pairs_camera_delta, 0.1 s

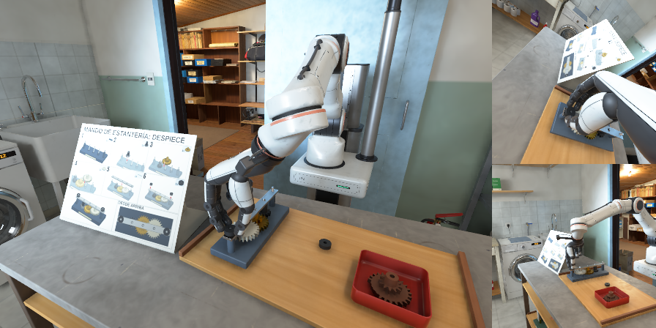R -33 135 560, 2 92 38, -78 -23 59, 21, tips 21 45 177, 34 87 178, 9 88 178, -14 57 91, -30 56 82. Base. Camera 1306, -2 -92 -38

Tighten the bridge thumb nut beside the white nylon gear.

position x=-1 y=+0 z=-1 rotation rx=-0.1 ry=+10.8 rz=+4.1 grip=-15 thumb thumb_x=+2 thumb_y=+8 thumb_z=-2 index index_x=-1 index_y=-5 index_z=-1 middle middle_x=+0 middle_y=-6 middle_z=-2 ring ring_x=+0 ring_y=+0 ring_z=-4 little little_x=+1 little_y=+1 little_z=-4 | base forward=+0 left=+0 turn_left=+0.0
